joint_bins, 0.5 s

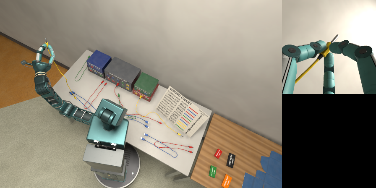R joints -78 74 96 -52 -77 54, 390 445 1599, 84 -9 53, -38 -81 45, 10, tips 0 -14 152, 8 5 150, -14 8 152. Torso joints 680. Base. Camera -265 -141 2449, 47 0 -88, 15 -99 8

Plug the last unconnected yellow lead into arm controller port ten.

128 128 128 128 128 128 0 128 128 128 128 128 128 128 128 128 128 128 128 128
